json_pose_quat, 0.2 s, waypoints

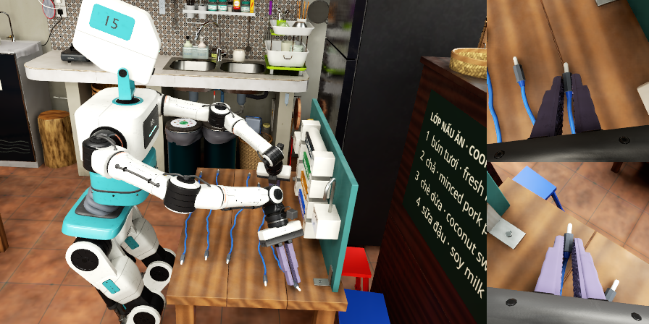R 641 -360 30, 31 -49 -81, -88 -47 -5, 12. L 601 190 30, 10 56 -82, 99 -16 1, 12. Base. Camera 493 -1318 885, -2 90 -44, 100 4 4
{"right": {"position": [0.641, -0.360, 0.030], "rotation": [0.135, 0.813, -0.496, 0.275], "gripper": 0.012}, "left": {"position": [0.601, 0.190, 0.030], "rotation": [0.187, -0.727, -0.619, -0.230], "gripper": 0.012}, "base": [0.000, 0.000, 0.000]}

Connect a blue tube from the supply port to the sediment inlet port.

{"right": {"position": [0.642, -0.351, 0.054], "rotation": [0.079, 0.828, -0.460, 0.310], "gripper": 0.000}, "left": {"position": [0.602, 0.197, 0.056], "rotation": [0.168, -0.755, -0.587, -0.238], "gripper": 0.000}}
